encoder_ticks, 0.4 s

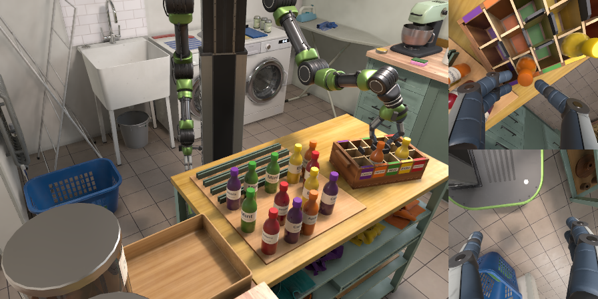R joints 3 -24 63 -2 -74 -1, 99 -224 573, 9 0 -100, 100 -1 9, 126, tips 0 -75 146, 12 74 147, -12 74 147. L joints 20 43 68 -25 -84 -139, 686 481 1058, -3 -5 -100, 44 89 -6, 35, tips 0 27 145, 12 -25 147, -12 -25 146. Torso joints 706. Base. Camera 1658 -284 1731, -82 14 -56, 16 99 1
2082,1772,2770,2030,1208,2031,126,0,-75,146,12,74,147,-12,74,147,2272,2536,2822,1767,1096,461,35,0,27,145,12,-25,147,-12,-25,146,706,0,0,2048

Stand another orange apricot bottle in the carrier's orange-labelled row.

2082,1772,2771,2030,1207,2031,126,0,-75,146,12,74,147,-12,74,147,2192,2456,3034,1825,1019,319,37,0,28,145,12,-27,146,-12,-26,146,706,0,0,2048
